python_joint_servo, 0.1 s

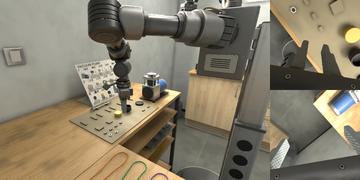R joints 169 38 -125 120 -83 60 -172, 338 -301 533, 0 0 -100, 53 85 1, 110. L joints 99 52 -123 121 -64 -8 21, 418 353 96, 0 -1 -100, 71 -70 1, 27. Torso joints 824. Base. Camera -8 886 444, 53 -78 -34, -83 -56 0
right.servo_j([2.955, 0.657, -2.181, 2.093, -1.449, 1.047, -2.997])
right.gripper.move(0.110)
left.servo_j([1.735, 0.906, -2.149, 2.107, -1.125, -0.134, 0.362])
left.gripper.move(0.027)
torso.move(0.824)
base.move(0.000, 0.000, 0.000)

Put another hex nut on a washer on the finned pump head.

right.servo_j([2.956, 0.656, -2.183, 2.090, -1.452, 1.047, -3.003])
left.servo_j([1.683, 1.055, -2.172, 2.032, -1.085, -0.165, 0.314])
torso.move(0.822)
